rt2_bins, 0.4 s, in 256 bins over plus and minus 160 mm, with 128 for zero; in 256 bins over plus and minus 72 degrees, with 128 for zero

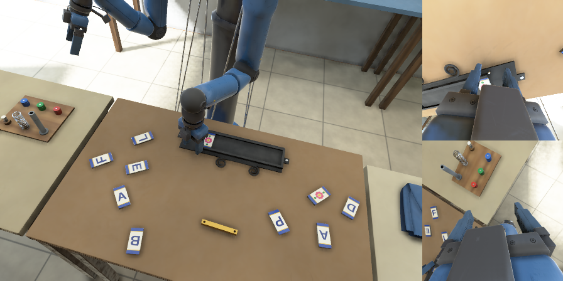R 435 -311 215, 46 -13 -88, -41 -91 -8, 94. L 381 234 41, 0 0 -100, -5 -100 0, 50. Base. Camera 814 622 843, -49 -35 -80, -64 76 6

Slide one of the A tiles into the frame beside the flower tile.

0 128 128 128 128 128 128 0 213 113 128 128 128 53 120 128 128 128
